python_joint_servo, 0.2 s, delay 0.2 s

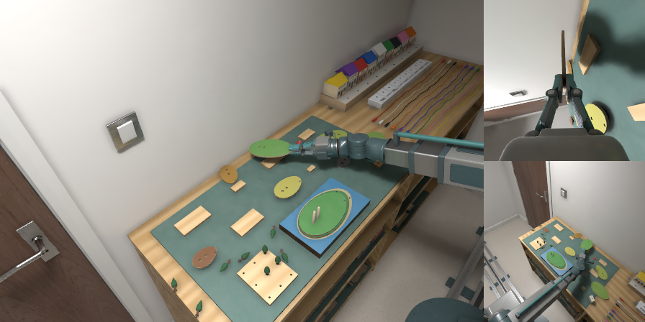R joints -2 73 60 59 93 -27 -10, 794 128 923, 84 48 -24, -21 -11 -97, 5. Torso joints 659. Base. Camera 247 843 1696, 56 -48 -68, -69 -72 -7
arm.servo_j([-0.033, 1.270, 0.060, 0.059, 1.630, -0.473, -0.183])
arm.gripper.move(0.005)
torso.move(0.659)
base.move(0.000, 0.000, 0.000)

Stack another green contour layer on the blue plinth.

arm.servo_j([0.077, 1.303, 0.055, 0.054, 1.538, -1.019, -0.176])
arm.gripper.move(0.000)
